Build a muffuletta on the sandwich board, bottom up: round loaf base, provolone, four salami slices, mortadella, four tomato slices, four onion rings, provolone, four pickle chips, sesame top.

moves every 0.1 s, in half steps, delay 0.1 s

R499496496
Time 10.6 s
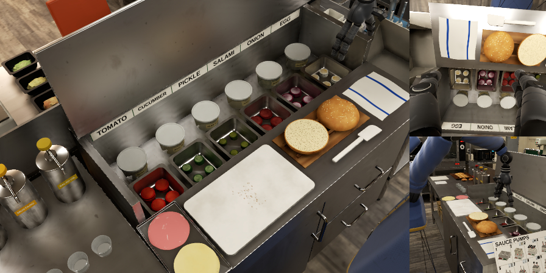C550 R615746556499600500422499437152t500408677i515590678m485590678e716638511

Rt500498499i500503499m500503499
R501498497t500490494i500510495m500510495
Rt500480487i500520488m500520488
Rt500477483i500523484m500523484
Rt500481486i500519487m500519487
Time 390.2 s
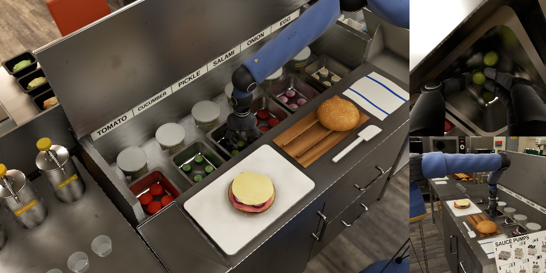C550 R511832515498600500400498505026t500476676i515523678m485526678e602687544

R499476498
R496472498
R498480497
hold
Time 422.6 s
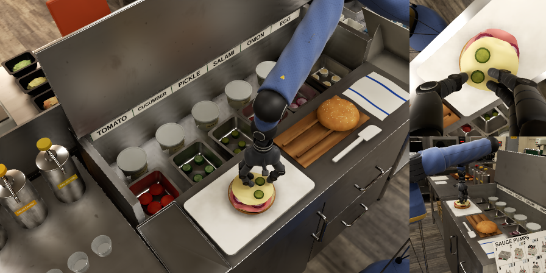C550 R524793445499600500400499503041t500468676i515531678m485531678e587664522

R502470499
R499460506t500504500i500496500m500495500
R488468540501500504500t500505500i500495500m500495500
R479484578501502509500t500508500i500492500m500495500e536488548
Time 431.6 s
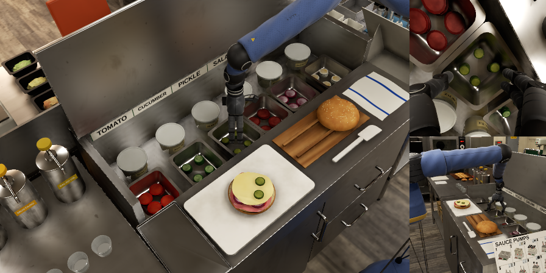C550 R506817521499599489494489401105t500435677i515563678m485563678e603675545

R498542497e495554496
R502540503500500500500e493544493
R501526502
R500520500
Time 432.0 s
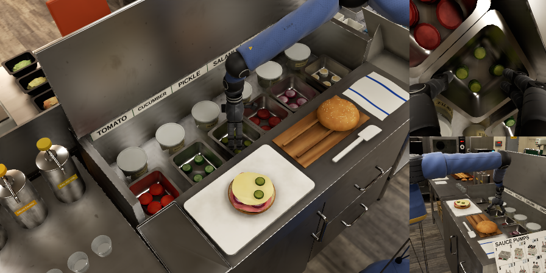C550 R506826521500599488495488401105t500435677i515563678m485563678e602685545

R501516497494500502500
R502510499488500501500t500502500i500499500m500499500
R502504499490500500500
R501500494496500501500t500503500i500497500m500497500
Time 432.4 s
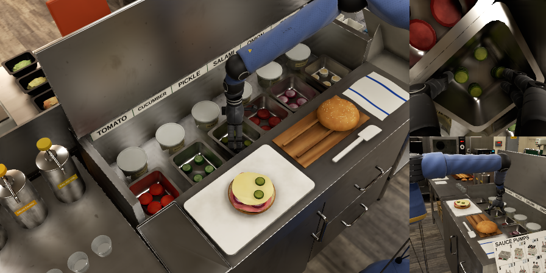C550 R506830521499599484495484401105t500436677i515563678m485563678e602689545

R500500493497500502500t500503500i500498500m500499500
R500498490t500506500i500497500m500497500
R502498492497500499500t500507500i500496500m500497500
R500498493t500506500i500496500m500496500
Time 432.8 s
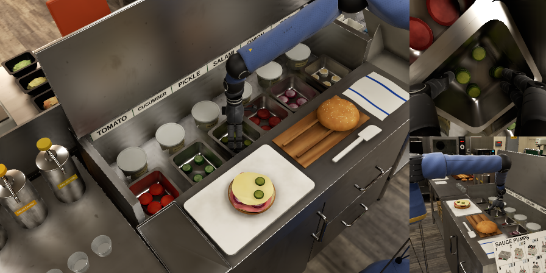C550 R506831520499598482495482402099t500439677i515560678m485561678e603690546

R501494497507500500500t500506500i500495500m500495500
R501488502516500499500
R502480506519500499500t500507500i500494500m500494500
R501478509519500499500t500507500i500494500m500494500
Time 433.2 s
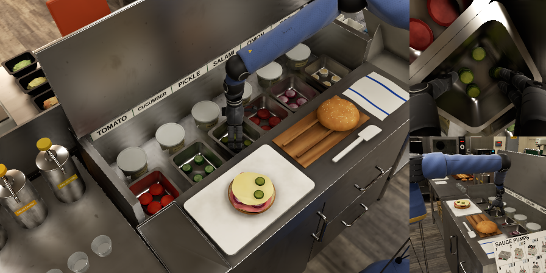C550 R506830520499599487495486401086t500447677i515555678m485556678e602689544

R502480510516500499500t500504500i500494500m500494500
R501480512512500499500t500504500i500492500m500488500
R501484512507500500500t500505500i500488500m500488500
R503490508i500495500m500495500
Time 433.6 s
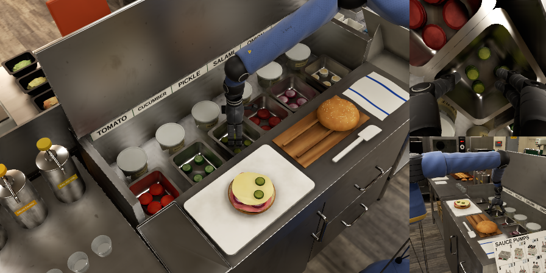C550 R506826523499600498495498400072t500453677i515548678m485547678e600684542

R502494503t500505500i500495500m500496500
Rt500502500i500498500
Rt500505499i500495499m500494499
Rt500502500i500499500m500498500
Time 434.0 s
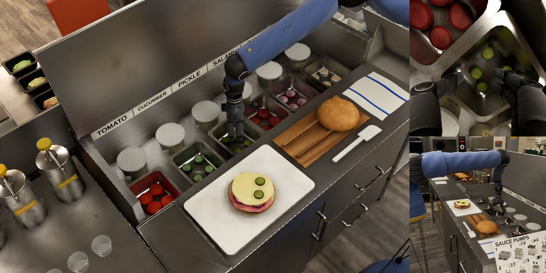C550 R506825525499600499495499400059t500459677i515540678m485539678e600683543

Rt500505499i500496499m500496499
Rt500499500i500500501m500501500
R502498499t500499500m500500501
R502498499500496500500t500501500i500499500m500499500
R502498499499492498500i500496500m500497500
R500500500499488498500t500500501i500499500m500499500
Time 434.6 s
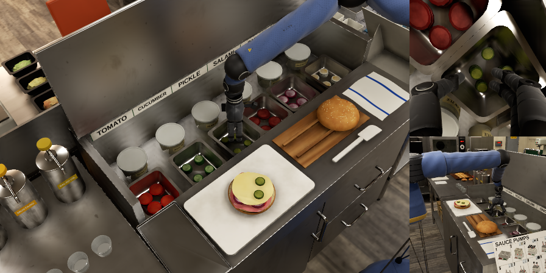C550 R506825525500600499496499400054t500461676i515538678m485537678e600683543

R500504500500486500500t500501500i500498500m500498500e494518499
R499514498500490500500t500503500i500497500m500498500e500534500
R502524499t500502500i500498500e497540495
R501526497t500502500i500498500
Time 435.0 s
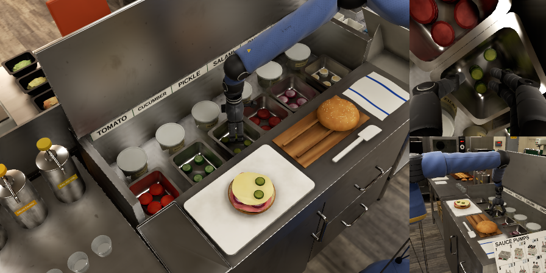C550 R506827526500600498505498400049t500463676i515535678m485534678e600685542

R499516498m500499500
R504516495
R501502497t500503500i500497500m500497500
R500498500t500502500i500498500m500498500
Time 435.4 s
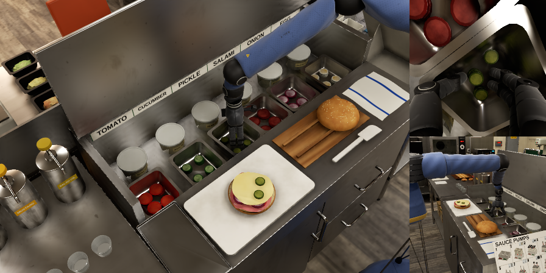C550 R506832525500600498505498400046t500465676i515533678m485533678e600690542

hold
R500498500t500502500i500498500m500498500
R500498500
R501498502
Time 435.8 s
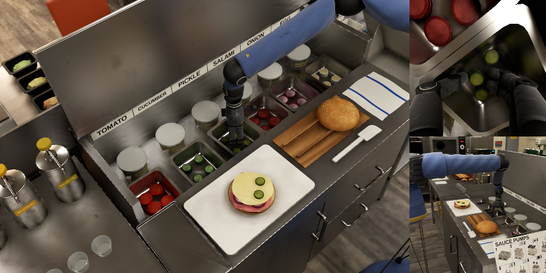C550 R506832526500600498505498400041t500468676i515531678m485531678e600690542

R501500502t500501500i500498500m500498500
Rt500501500
Rt500501500
Rt500501500i500498500m500499500
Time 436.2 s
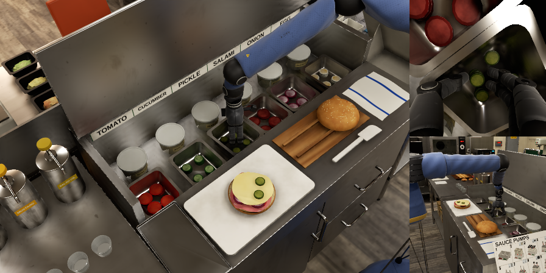C550 R506833527500600499505499400036t500470676i515528678m485528678e600690542

Rt500501500m500499500
Rt500501500m500499500
Rt500501500m500499500
Rt500501500i500499500m500499500
Rt500501500m500499500
Rt500501500m500499500
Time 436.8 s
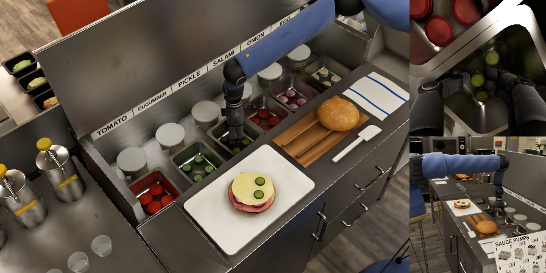C550 R506833527500600498505498400033t500471676i515527678m485527678e600690542

Rt500501500i500499500m500499500
Rt500501500m500499500
Rt500502500i500497500m500497500
Rt500504500i500495500m500496500
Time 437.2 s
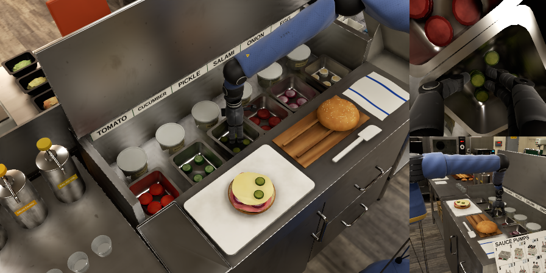C550 R506833527500600498505498400031t500472676i515526678m485526678e600690542

Rm500496500
Rt500499500i500495500m500501500
Rt500501500i500500499m500498500
Ri500501500
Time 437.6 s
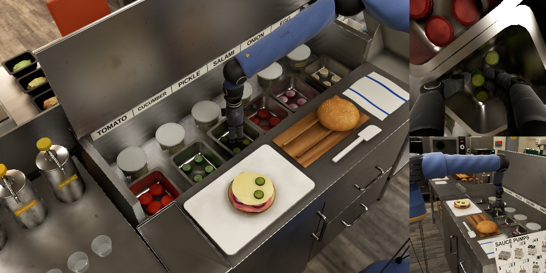C550 R506833527500600498505498400027t500473677i515520678m485525678e600690542

Rt500503499i500501500m500497499
hold
hold
R501494497
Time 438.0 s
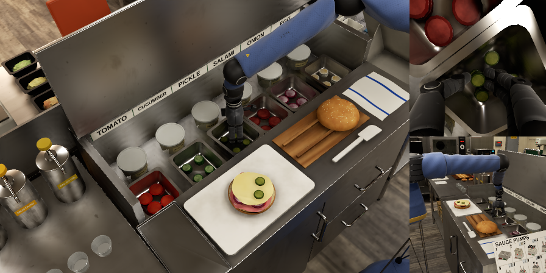C550 R506833527500600498505498400026t500474676i515521678m485525678e600690542

R501492497
R501488497
R502482496
R501474494
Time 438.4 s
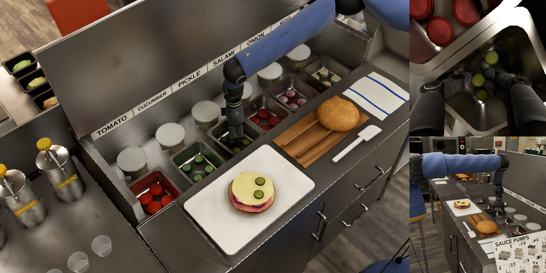C550 R506831526500600498505498400026t500475676i515521678m485525678e600689542

R501472494
R502480496
hold
hold
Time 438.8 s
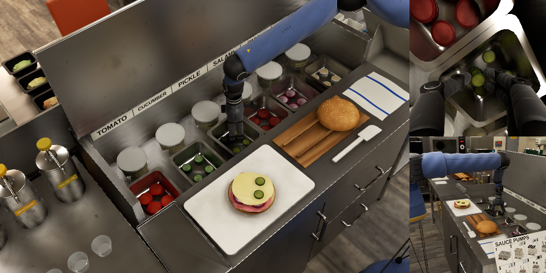C550 R506827526500600498505498400026t500475676i515521678m485525678e601686543

hold
R501456494
R502416492e506448505
R500396490
R504400488
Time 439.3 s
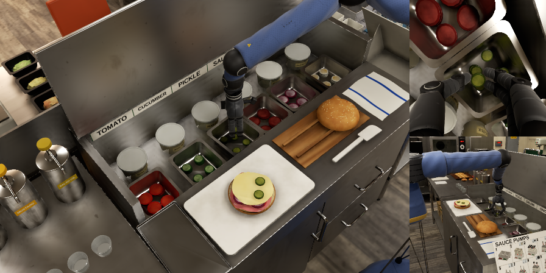C550 R506819525500600498505498400026t500475676i515521678m485525678e602680544

R501400487
R501402484
R499408467502500499500e499448488
R501420448e495450482
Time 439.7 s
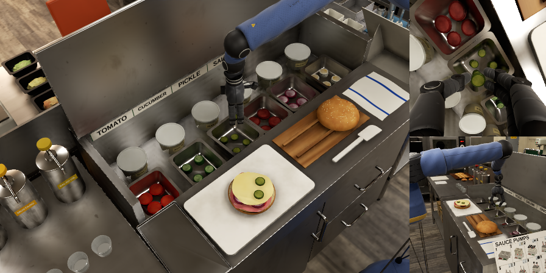C550 R506797523500600498505498400026t500475676i515521678m485525678e605667546

R501442421e486468476
R502466404e478486472
R500486395e470500467
R499494393e469504466
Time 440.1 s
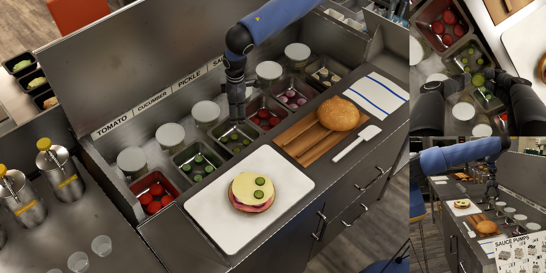C550 R507785508500600499505499400026t500475676i515521678m485525678e604658542

R501496392
R501496392
R501496390
R501496392
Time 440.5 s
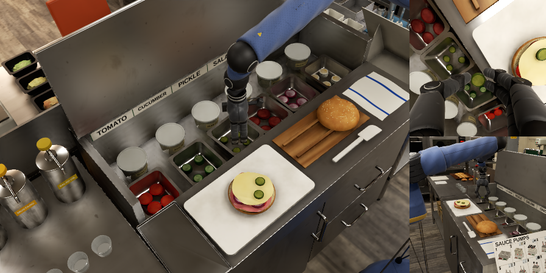C550 R507784485500600499505499400026t500475676i515521678m485525678e597658534

R501496392e464506452
R502496394e465504449
R501496392e464510447
R501498392e464510445
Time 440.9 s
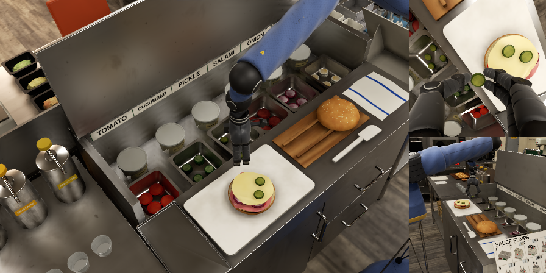C550 R508784462500600499505499400026t500475676i515521678m485525678e590659523

R502502397
R501510407
R500526437498500501500
R501540470
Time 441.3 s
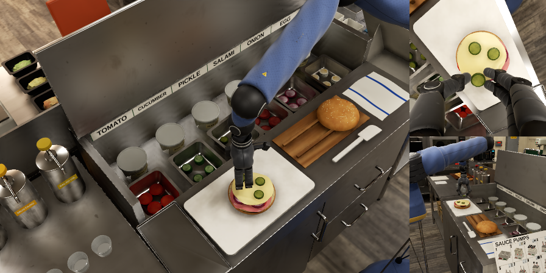C550 R509785440501600499505499400026t500475676i515521678m485525678e582661511

R502540492
R502528499
R500512500501500502500
R502502499
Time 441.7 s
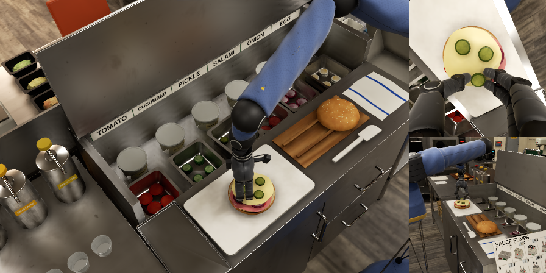C550 R509793436500600499505499400026t500475676i515521678m485525678e580667509

hold
hold
R502500499
R504500499
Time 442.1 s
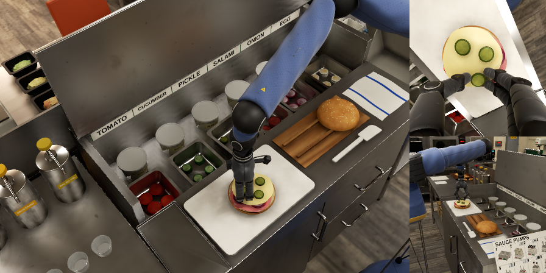C550 R509793436500600499505499400026t500475676i515521678m485525678e580667509

R504500499t500501500i500501500m500499500
Rt500498500i500504500m500501500
Rt500497500i500506500m500502500
Rm500502500
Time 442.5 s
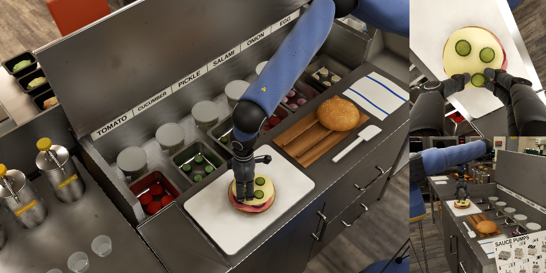C550 R509794437500600499505499400027t500474676i515522678m485525678e580668509

hold
Rt500496501i500504501m500504500
R501496497
Rt500497500i500503500
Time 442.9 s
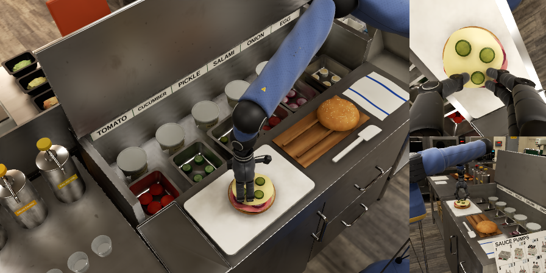C550 R509794437500600499505499400034t500471676i515528678m485528678e580668509

hold
R502496499t500498500i500502500m500502500
R502490499i500502500
R501482497t500496500i500504500m500504500
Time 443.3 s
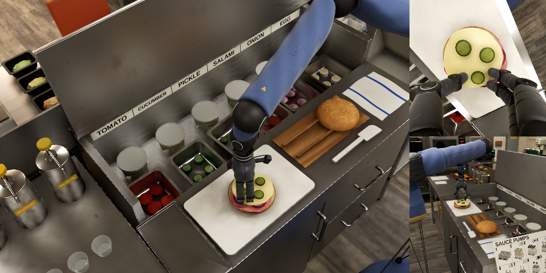C550 R509793437500600499505499400041t500467677i515531678m485531678e581667509

R501470497t500497500e501478494
R501460504t500497500i500503500m500503500e504472499
R502470542500502500500t500497500i500503500m500503500
R502488584500504500500t500496500i500504500m500504500
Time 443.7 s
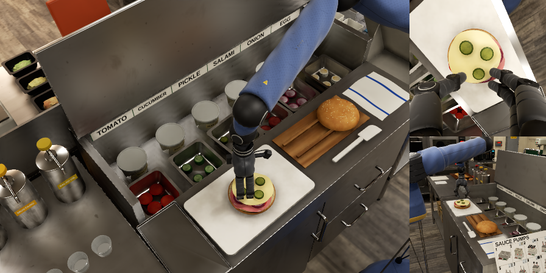C550 R509787438500600499505499400048t500464677i515535678m485535678e581663510

R501494607500504500500t500497500
R502494608500504500500
R502496605e532496550
R501498604502504499500e531496544
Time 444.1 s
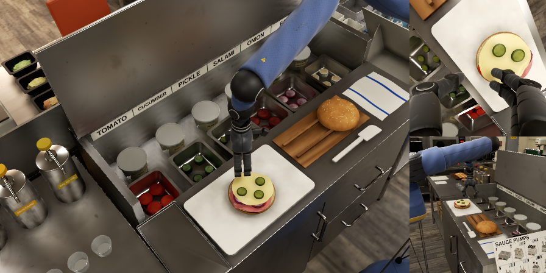C550 R508786461500600499502499400055t500461677i515538678m485538678e589662523

R500496602502504499500e534496545
R501500604502504499500e531500542
R501510604
R501522599500504500500
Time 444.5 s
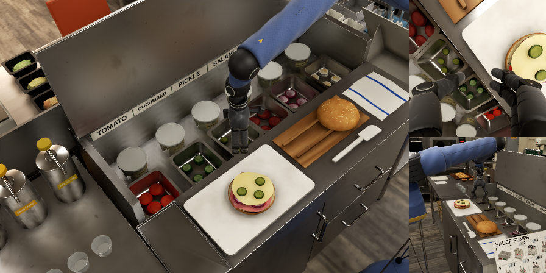C550 R508786484500600499499499400055t500461677i515538678m485538678e596660533

R503538595
R501548589503504501500
R500562580503504501500e507542517
R501570572e505544514
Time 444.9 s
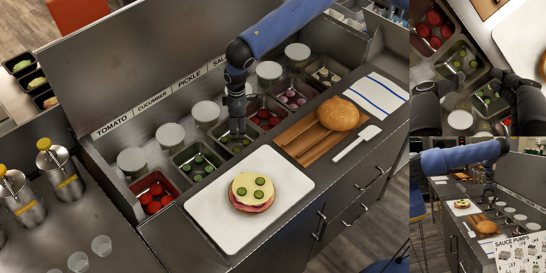C550 R507796505501600499496499400055t500461677i515538678m485538678e601665541

R501570565501502502500
R501564558
R502548545503502501500
R502534530
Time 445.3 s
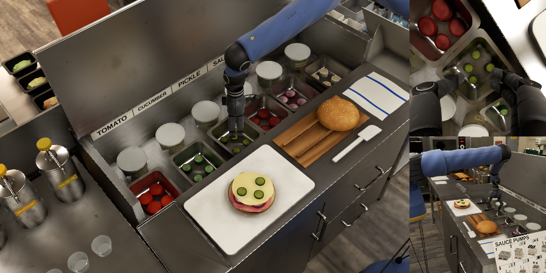C550 R507811520501600499495499400055t500461677i515538678m485538678e602675544

R501514512
hold
hold
hold
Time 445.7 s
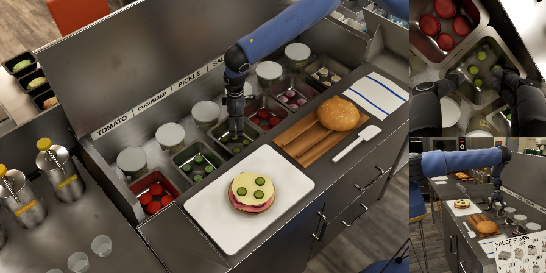C550 R507814523500600500495500400055t500461677i515538678m485538678e603678545

hold
R498514504498496501500t500502500i500498500m500498500
R495534511497492502500
R494550516496486501500t500505500i500495500m500494500
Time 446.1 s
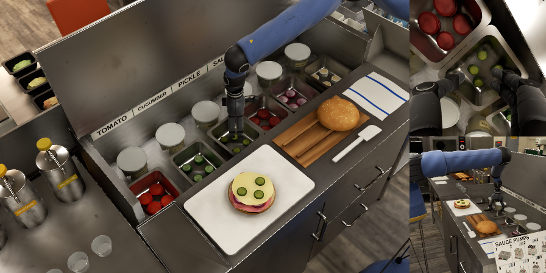C550 R507817524500600499497499400053t500461677i515537678m485537678e603679545

R493554517497484499500t500501500i500499500m500499500
R497548509498490501500t500503499i500498499m500498499e485534486
R498534501t500503500i500497500m500497500e489524491
R502524499t500502500i500498500m500498500e493524493
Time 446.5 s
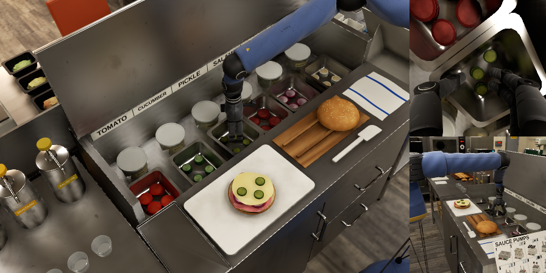C550 R505828527500600497505497400047t500465676i515534678m485534678e601686543

R505522497500500500500t500501500m500498500e493528493
R502510499e493518493
R501510497i500499500e493520493
R501506497
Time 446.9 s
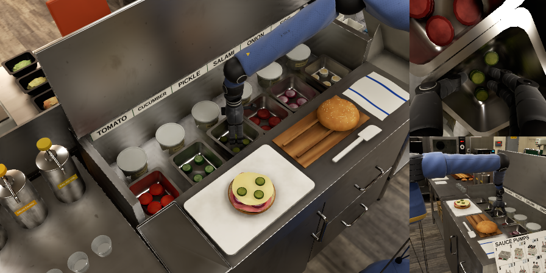C550 R506832527500600497505497400043t500467676i515533678m485532678e600689542

R500500500
R500500500
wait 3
R499498498t500501500i500499500m500499500
Rt500502500m500498500
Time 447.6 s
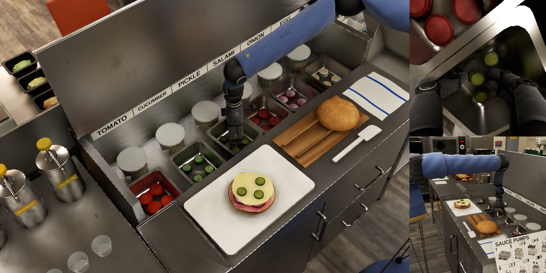C550 R505833527500600497505497400043t500467676i515532678m485532678e600690542

R499498498i500499500
Rt500502500i500499500
Ri500498500m500499500
Rm500499500
Rt500501500m500498500
Rt500501500i500499500
Rt500502500i500499500
Ri500499500m500499500
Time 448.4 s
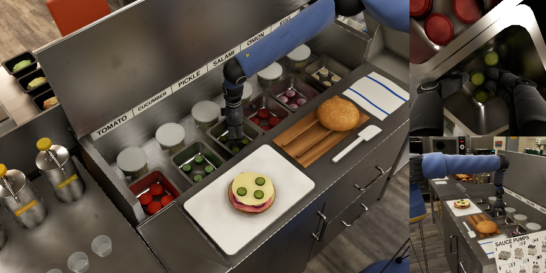C550 R505833527500600497505497400037t500470676i515529678m485529678e600690542

Ri500499500m500499500
R501498494t500501500i500498500m500499500
R501498497t500501500m500499500
Rm500499500
Rt500501500i500499500m500499500
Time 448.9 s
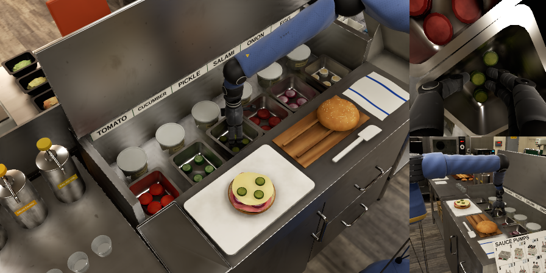C550 R505833527500600497505497400033t500472676i515527678m485527678e600690542

Rt500501500m500499500
Ri500499500m500499500
Rt500501500m500499500
Rt500501500i500499500m500499500
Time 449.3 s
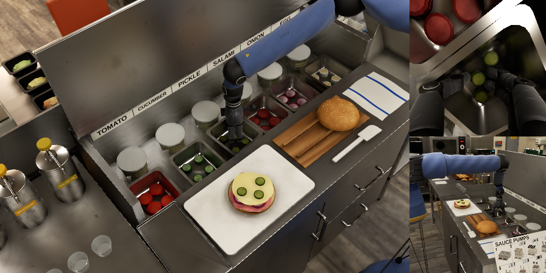C550 R505833527500600497505497400031t500473676i515526678m485526678e600690542

Rt500501500m500499500
Rt500501500i500499500m500499500
hold
Rt500501500m500499500
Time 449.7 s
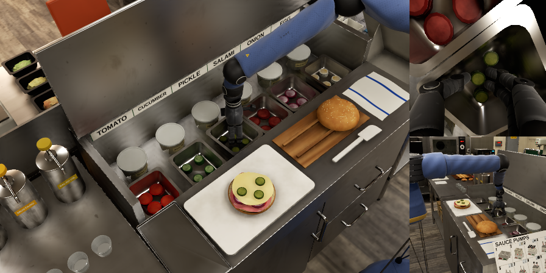C550 R505833527500600497505497400029t500473676i515525678m485525678e600690542

hold
hold
Rt500501500i500499500
Rm500499500
hold
hold
Rt500501500
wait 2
Rm500498500
hold
Ri500499500
Rt500502499
hold
